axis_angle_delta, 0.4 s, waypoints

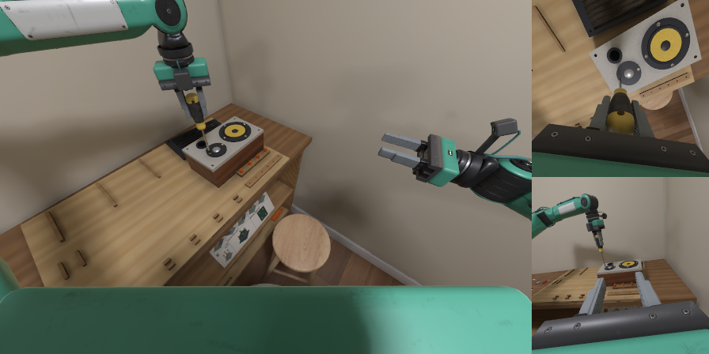R 448 -283 268, 50 87 0, 87 -50 0, 48. L 578 189 277, 0 0 -100, 25 -97 0, 32. Base. Head 0 50. Camera 130 -1 539, 63 0 -77, 0 -100 0

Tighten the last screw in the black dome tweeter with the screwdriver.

right position: 0.0 0.0 0.0; rotation: 0.33 0.94 0.12 0.6
left position: 0.1 0.0 -0.2; rotation: 0.00 0.00 -1.00 53.7; gripper: 0.0
base: 0.0 0.0 0.0
